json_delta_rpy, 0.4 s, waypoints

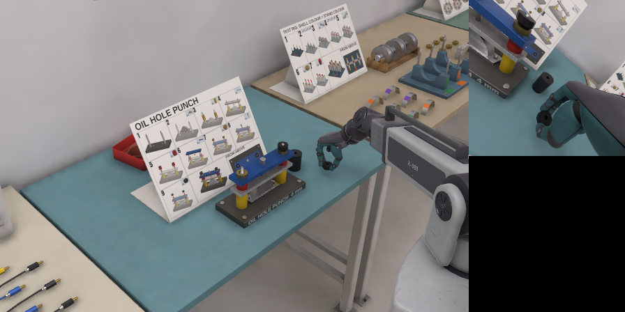R 574 -348 873, 1 1 -100, 99 -16 1, 23, tips 15 27 122, 24 64 123, 6 66 123, -8 28 68, -16 30 58. Base. Camera -89 909 1858, 52 -64 -57, -77 -64 0

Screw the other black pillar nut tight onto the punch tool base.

{"arm": {"position": {"x": 3.0, "y": 7.5, "z": 93.6}, "rotation": {"roll": 0.1, "pitch": 0.1, "yaw": 16.9}, "grip": 0.09, "thumb": {"thumb_x": 1.2, "thumb_y": 13.4, "thumb_z": -3.7}, "index": {"index_x": -1.2, "index_y": -7.4, "index_z": -1.7}, "middle": {"middle_x": -0.2, "middle_y": -5.8, "middle_z": -1.9}, "ring": {"ring_x": -0.1, "ring_y": -0.2, "ring_z": -3.0}, "little": {"little_x": 0.3, "little_y": 0.6, "little_z": -0.3}}, "base": {"forward": -0.1, "left": 0.1, "turn_left": 0.0}}
